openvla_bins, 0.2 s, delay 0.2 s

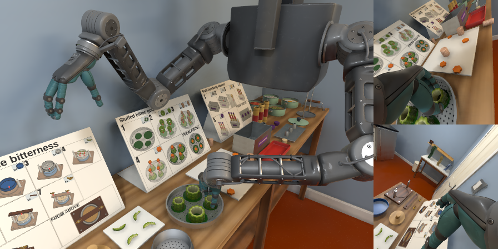R -279 -42 607, 0 92 40, -63 31 -71, 96, tips 15 -12 123, 21 106 124, 4 106 125, -13 107 122. L 82 255 806, -2 92 40, 16 40 -90, 37, tips 15 -20 124, 24 -72 125, 6 -72 125, -10 -43 56. Camera 1427, 0 -92 -40

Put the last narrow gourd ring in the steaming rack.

128 128 128 128 128 128 255 128 128 128 128 128 128 128 128 128 128 128 128 128 117 124 128 128 128 149 128 132 128 128 122 128 128 123 128 128 129 132
